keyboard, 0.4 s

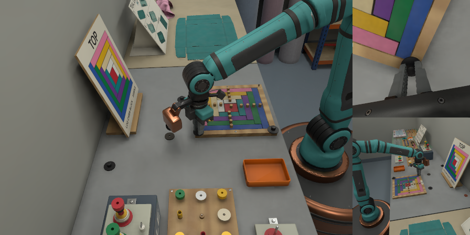R 35 735 746, 0 100 0, 55 0 -84, 15. Camera 767, -4 67 74, 100 6 0

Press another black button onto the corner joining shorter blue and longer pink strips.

> z20
